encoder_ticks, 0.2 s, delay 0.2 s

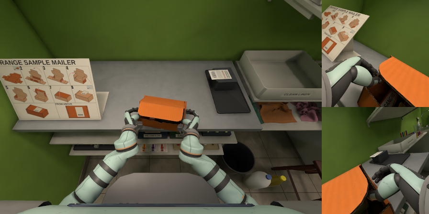R joints -4 13 -40 107 -39 -64 163, 421 -107 969, 80 46 -39, 50 -87 0, 33, tips 13 16 104, 18 61 105, 4 61 105. L joints -3 13 -36 106 -36 -52 151, 438 95 970, 73 -57 -39, -62 -79 -1, 0, tips 11 -34 104, 16 -46 105, 4 -46 105. Torso joints 405. Base. Head 0 54. Camera 67 0 1527, 58 0 -82, 0 -100 0
2001,2196,1591,3269,1606,1315,3902,33,13,16,104,18,61,105,4,61,105,2009,2195,1638,3256,1639,1461,3769,0,11,-34,104,16,-46,105,4,-46,105,405,0,0,2048,2048,2666

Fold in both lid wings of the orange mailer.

1970,2189,1604,3295,1595,1333,3873,31,13,18,104,17,61,105,4,61,106,2011,2200,1637,3254,1648,1464,3764,0,14,-57,94,17,-29,97,4,-40,101,405,0,0,2048,2048,2667
